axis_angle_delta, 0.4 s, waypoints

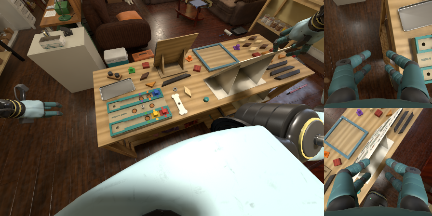R 257 -695 331, 24 -47 -85, -90 -44 0, 32, tips 19 -24 131, 19 24 131, -19 24 131, -19 -25 131. L 542 302 165, 40 -13 -90, -31 -95 0, 32, tips 19 24 131, 19 -23 131, -19 -24 131, -19 24 131. Base. Camera 111 -29 604, 43 -23 -88, -47 -88 0

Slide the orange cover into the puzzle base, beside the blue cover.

right position: 0.0 -0.1 -0.1; rotation: 0.96 0.27 0.04 0.1; thumb: 0.0 0.0 -0.1; index: 0.0 0.0 0.0; middle: 0.0 0.0 0.0; ring: 0.0 0.0 0.0
left position: 0.0 -0.2 0.0; rotation: 0.50 -0.44 0.75 0.2; gripper: 3.1; thumb: 0.0 0.0 0.0; index: 0.0 0.0 0.0; middle: 0.0 -0.1 0.0; ring: 0.0 0.1 0.0
base: -4.5 -6.6 8.5
